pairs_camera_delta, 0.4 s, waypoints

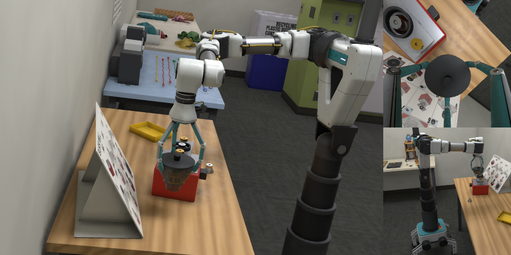R -46 112 1482, -13 93 34, 23 36 -90, 102, tips 0 -56 199, 49 29 200, -51 30 199. Base. Camera 772, 14 -93 -33

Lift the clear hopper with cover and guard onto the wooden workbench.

position x=-14 y=+80 z=+5 rotation rx=-0.4 ry=-0.3 rz=+0.5 grip=-15 thumb thumb_x=+0 thumb_y=+21 thumb_z=-1 index index_x=-29 index_y=-17 index_z=-4 middle middle_x=+29 middle_y=-17 middle_z=-3 | base forward=+0 left=+0 turn_left=+0.0
